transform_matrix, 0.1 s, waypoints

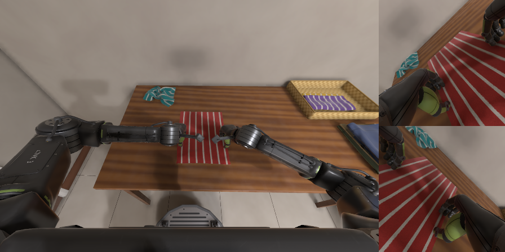R 449 -169 781, 0 0 -100, 99 11 0, 38, tips 15 21 124, 21 73 125, 4 73 125, -13 74 122, -28 76 109. L 456 37 783, 0 0 -100, -99 14 0, 37, tips 15 -21 124, 21 -73 125, 4 -73 125, -13 -74 122, -28 -76 109. Base. Head 0 52. Camera 98 -1 1354, 62 0 -79, 0 -100 0
right matrix: -0.108 0.994 -0.002 0.449 0.994 0.108 0.001 -0.169 0.001 -0.002 -1.000 0.781; gripper: 0.038; thumb: 0.015 0.021 0.124; index: 0.021 0.073 0.125; middle: 0.004 0.073 0.125; ring: -0.013 0.074 0.122; little: -0.028 0.076 0.109
left matrix: -0.137 -0.991 0.003 0.456 -0.991 0.137 -0.001 0.037 0.001 -0.003 -1.000 0.783; gripper: 0.037; thumb: 0.015 -0.021 0.124; index: 0.021 -0.073 0.125; middle: 0.004 -0.073 0.125; ring: -0.013 -0.074 0.122; little: -0.028 -0.076 0.109
base: 0.000 0.000 0.000
head: 0.000 0.906

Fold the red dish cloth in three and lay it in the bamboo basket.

right matrix: -0.099 0.995 0.003 0.450 0.995 0.099 0.005 -0.168 0.005 0.003 -1.000 0.774; gripper: 0.037
left matrix: -0.133 -0.991 0.003 0.456 -0.991 0.133 0.000 0.036 -0.001 -0.003 -1.000 0.776; little: -0.028 -0.075 0.109
base: 0.000 0.001 0.000
head: 0.002 0.905
